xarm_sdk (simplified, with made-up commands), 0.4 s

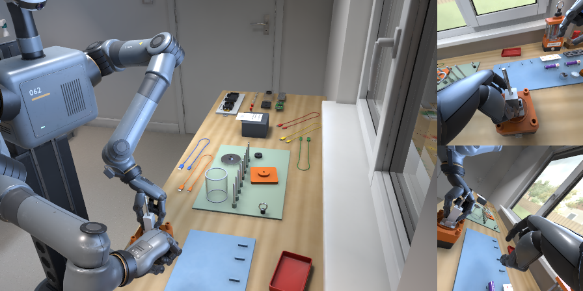R 693 -183 178, 4 50 -87, 8 86 50, 18, tips 17 23 123, 26 70 125, 6 44 75, -13 40 67. L 516 -55 100, 18 -39 -90, -82 -57 8, 9, tips 17 -28 123, 25 -63 124, 6 -45 63, -14 -43 57. Base. Camera 1134 -595 797, -50 71 -49, 83 56 -3
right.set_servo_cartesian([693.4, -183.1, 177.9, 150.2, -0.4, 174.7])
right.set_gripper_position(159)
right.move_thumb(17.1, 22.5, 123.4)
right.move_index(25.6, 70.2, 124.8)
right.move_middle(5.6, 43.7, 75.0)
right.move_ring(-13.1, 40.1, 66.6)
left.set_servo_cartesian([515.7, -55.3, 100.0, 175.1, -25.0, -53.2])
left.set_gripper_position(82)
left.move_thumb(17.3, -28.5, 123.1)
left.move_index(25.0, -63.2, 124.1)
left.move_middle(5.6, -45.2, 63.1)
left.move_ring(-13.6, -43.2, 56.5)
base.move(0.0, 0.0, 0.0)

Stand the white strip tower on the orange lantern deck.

right.set_servo_cartesian([693.8, -182.8, 177.6, 150.2, -0.4, 174.7])
right.set_gripper_position(158)
right.move_thumb(17.1, 22.7, 123.4)
right.move_index(25.6, 70.4, 124.8)
right.move_middle(5.6, 43.7, 75.6)
right.move_ring(-13.1, 40.1, 67.1)
left.set_servo_cartesian([513.4, -55.6, 97.4, 175.2, -25.0, -53.0])
left.set_gripper_position(0)
left.move_thumb(18.9, -39.6, 121.0)
left.move_index(24.1, -54.4, 121.3)
left.move_middle(5.6, -45.2, 63.0)
left.move_ring(-13.5, -43.3, 56.5)
base.move(0.1, 0.0, 0.0)
